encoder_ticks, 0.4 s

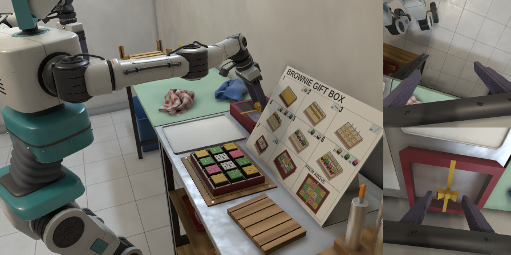R joints 87 26 -93 44 -106 71 -130, 712 -333 78, 33 -18 -93, 48 88 0, 71. L joints 103 70 -75 125 -70 109 -120, 330 290 237, 0 0 -100, 0 100 0, 128. Torso joints 335. Base. Camera -307 -999 620, 62 64 -47, 69 -72 -8
3038,2344,991,2547,847,2851,572,71,3219,2840,1191,3475,1253,3284,680,128,335,0,0,2048

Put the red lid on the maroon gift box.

3024,2340,988,2538,844,2835,574,35,3219,2840,1191,3475,1253,3284,680,128,335,0,0,2048
